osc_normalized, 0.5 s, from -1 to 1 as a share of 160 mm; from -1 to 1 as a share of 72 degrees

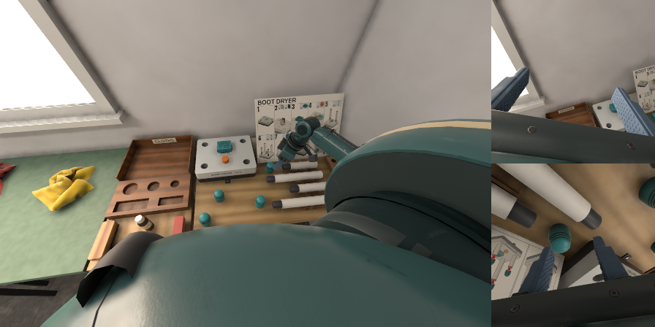R 400 -394 884, 21 21 -95, -49 87 8, 53. L 424 144 1418, 80 -57 -18, -59 -71 -38, 110. Base. Head -32 50. Camera 95 -40 1419, 54 -33 -77, -52 -85 0

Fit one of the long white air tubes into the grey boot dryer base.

[-0.272, -0.289, -0.087, -0.018, -0.068, 0.388, 0.04, 0.000, 0.000, 0.000, 0.000, 0.000, 0.000, -1.00, 0.000, 0.000, 0.000, 0.000, 0.000]
